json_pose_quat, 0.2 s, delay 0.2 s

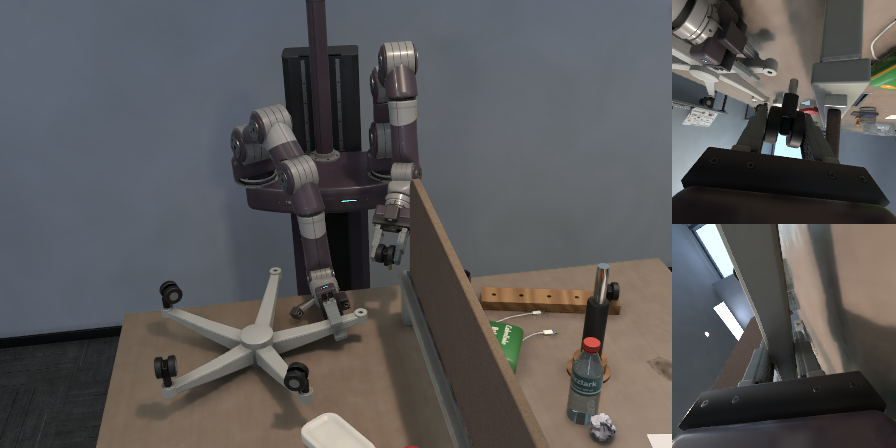R 571 44 60, 98 22 0, -5 19 -98, 31. L 475 161 193, 76 -26 -59, 33 94 1, 46. Base. Camera 2008 119 1146, -87 -4 -49, -2 100 -5
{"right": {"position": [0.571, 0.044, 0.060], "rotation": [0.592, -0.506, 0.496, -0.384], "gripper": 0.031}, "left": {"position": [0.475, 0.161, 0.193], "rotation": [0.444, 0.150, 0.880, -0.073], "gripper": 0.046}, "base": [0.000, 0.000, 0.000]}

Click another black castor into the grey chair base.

{"right": {"position": [0.572, 0.043, 0.058], "rotation": [0.591, -0.510, 0.497, -0.379], "gripper": 0.000}, "left": {"position": [0.547, 0.099, 0.174], "rotation": [0.447, 0.172, 0.874, -0.088], "gripper": 0.036}}
